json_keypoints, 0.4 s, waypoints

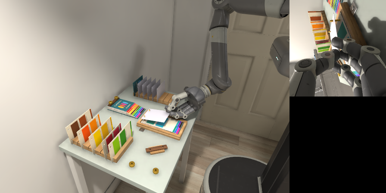R 526 154 67, 70 61 -37, -36 -15 -92, 0, tips 0 -6 175, 30 -4 173, 0 12 179, -30 -4 173. Base. Camera 369 869 599, 32 -79 -53, -93 -37 -1
{"arm": {"points": [442.4, 80.4, 111.0, 529.8, 155.4, 76.0, 522.7, 152.4, 57.6], "thumb": [0.0, -6.1, 174.6], "index": [30.3, -4.2, 173.4], "middle": [0.0, 11.7, 178.6], "ring": [-30.3, -4.0, 173.3]}, "base": [0.0, 0.0, 0.000]}

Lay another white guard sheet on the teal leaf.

{"arm": {"points": [449.6, 81.4, 114.0, 533.2, 156.7, 71.1, 524.3, 153.8, 53.4], "thumb": [0.0, 7.2, 167.6], "index": [30.3, -3.4, 173.5], "middle": [0.0, -10.1, 168.7], "ring": [-30.3, -3.2, 173.4]}}
